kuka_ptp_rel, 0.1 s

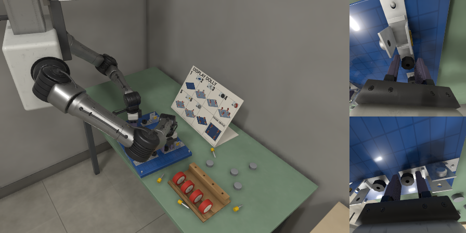R joints 58 41 -92 91 64 -68 -39, 486 -225 50, 0 0 -100, 100 10 0, 36. L joints 46 17 -87 99 47 -86 70, 374 -2 50, 0 0 -100, 21 98 -1, 36. Torso joints 481. Base. Camera 114 -1117 1052, 32 70 -63, 93 -37 6

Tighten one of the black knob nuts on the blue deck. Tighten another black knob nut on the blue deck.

R: PTP_REL {A1 0.92, A2 -0.19, A3 -1.51, A4 -0.32, A5 0.56, A6 0.97, A7 -11.98}
L: PTP_REL {A1 -2.09, A2 -0.23, A3 2.56, A4 -0.06, A5 -1.69, A6 -1.45, A7 10.27}
SET_torso({t1 1.1})
